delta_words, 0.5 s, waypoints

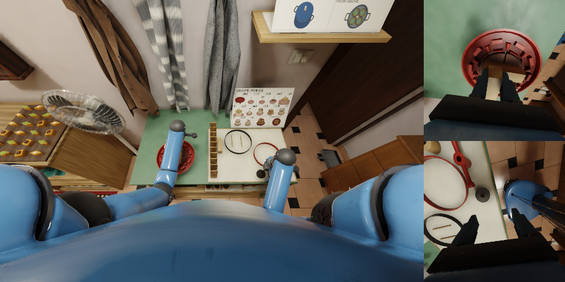R 300 759 225, 0 100 0, -6 0 -100, 74. L -201 794 402, -15 99 0, -3 0 -100, 29. Base. Head 0 61. Camera 936, 0 87 49, 100 0 0

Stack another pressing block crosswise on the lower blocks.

R right 0 L down 1 open 11 B500500500
